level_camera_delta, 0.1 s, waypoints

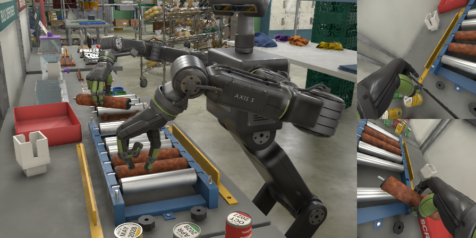R -273 375 1316, -2 100 -9, -27 -9 -96, 38, tips 15 20 124, 24 73 125, 7 72 125, -10 41 57, -21 41 52. L -81 343 715, -1 100 0, 98 1 -20, 10, tips 15 -29 124, 15 -64 125, 6 -44 74, -10 -41 66, -22 -39 60. Base. Camera 1457, 0 32 95, 100 0 0

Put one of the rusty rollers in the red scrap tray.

R418503526498536502486t502521495i499490498m500488497r501500500l501499501 L500501499500499500499t500500500i500500500m500500500r500500499l500500500 B500500500
